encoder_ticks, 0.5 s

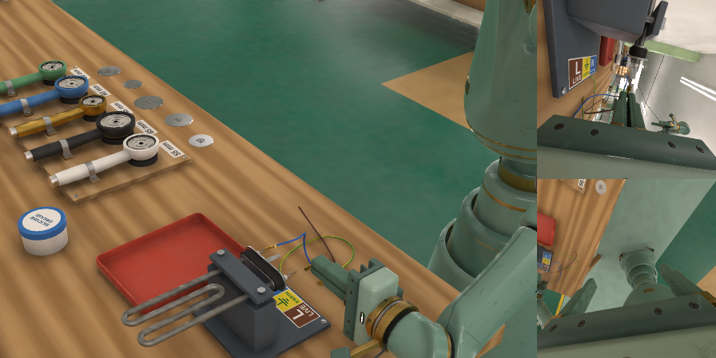R joints 130 0 -93 80 -95 114 -138, 406 66 393, 0 0 -100, 0 -100 0, 110. L joints -8 58 5 46 -47 105 -63, 360 568 89, 76 -65 0, 0 0 100, 3. Torso joints 325. Camera 281 1353 753, 16 -82 -55, -98 -20 1
3526,2047,992,2954,965,3345,481,110,1954,2707,2107,2573,1515,3246,1329,3,325

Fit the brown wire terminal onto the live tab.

3526,2047,992,2955,965,3345,481,110,2024,2709,2066,2513,1484,3282,1318,0,325
